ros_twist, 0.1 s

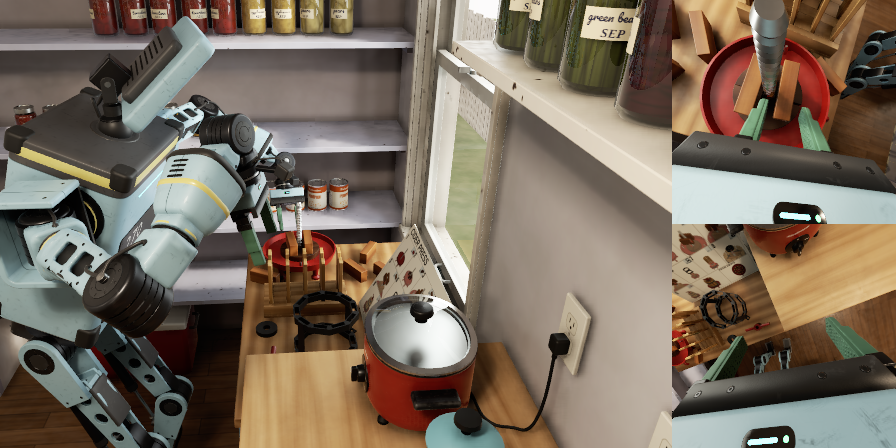R 443 -234 490, 26 0 -97, 0 -100 0, 110. L 369 512 133, 17 -55 -82, -96 -30 0, 44. Base. Camera 638 -1146 1004, -6 89 -46, 100 8 1

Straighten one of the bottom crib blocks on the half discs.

right_twist: {linear: {x: 0.000, y: 0.000, z: 0.000}, angular: {x: 0.00, y: 0.00, z: 0.00}}
right_gripper: {position: 0.110}
left_twist: {linear: {x: -0.002, y: 0.007, z: -0.085}, angular: {x: 0.07, y: 0.04, z: -0.01}}
left_gripper: {position: 0.044}
cmd_vel: {linear: {x: 0.000, y: 0.000}, angular: {z: 0.00}}
